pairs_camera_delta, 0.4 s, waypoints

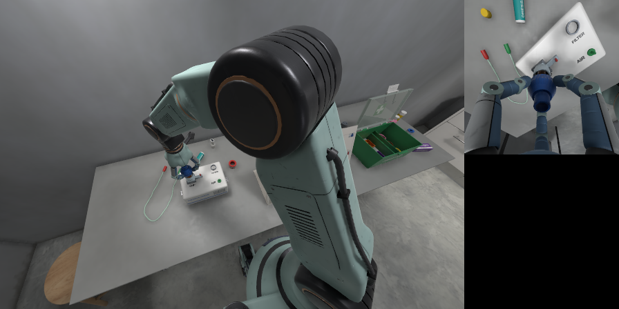R -187 61 627, 0 57 82, 60 66 -45, 41, tips 0 -28 146, 25 15 146, -25 15 146. Base. Camera 730, 0 -57 -82

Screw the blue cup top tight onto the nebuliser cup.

position x=+0 y=+13 z=+20 rotation rx=+0.7 ry=+0.2 rz=-0.2 grip=-14 thumb thumb_x=+0 thumb_y=+14 thumb_z=-5 index index_x=-19 index_y=-10 index_z=-8 middle middle_x=+18 middle_y=-11 middle_z=-8 | base forward=+0 left=+0 turn_left=+0.0
